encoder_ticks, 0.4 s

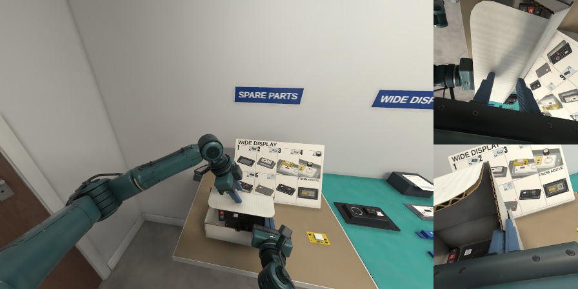R joints 0 11 -37 107 -58 -48 70, 502 -110 111, 98 -8 -18, -9 -100 -4, 2. L joints 66 25 -62 96 74 -82 -29, 493 7 218, 13 -42 -90, 99 0 14, 40. Torso joints 449. Base. Camera 118 16 605, 87 15 -47, 17 -98 0
2044,2177,1628,3262,1389,1505,2839,2,2803,2329,1338,3139,2891,1112,1721,40,449,0,0,2048

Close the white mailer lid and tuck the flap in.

2044,2178,1626,3266,1382,1508,2841,0,2811,2331,1345,3161,2901,1095,1743,40,450,0,0,2048
